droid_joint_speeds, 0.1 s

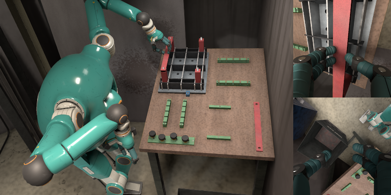R joints 26 111 17 132 -61 93 99, 310 -322 258, 0 0 -100, -68 73 0, 39, tips 0 -29 146, 12 27 147, -12 27 147. L joints 97 140 -96 139 -91 46 -158, 320 461 156, 41 -1 -91, -91 0 -41, 15, tips 0 13 142, 12 -19 147, -12 -19 147. Torso joints 434. Base. Camera 651 -1001 1267, -23 68 -69, 97 18 -14

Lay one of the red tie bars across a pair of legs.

[-0.03, 0.03, -0.02, 0.00, 0.00, -0.05, -0.02, 0.69, 0.000, 0.000, 0.000, 0.000, 0.000, 0.000, 0.000, 0.000, 0.000, 0.19, 0.01, -0.23, 0.01, -0.14, 0.04, 0.02, 1.00, 0.000, 0.000, 0.000, 0.000, 0.000, 0.000, 0.000, 0.000, 0.000, 0.005, 0.000, 0.000, 0.00]
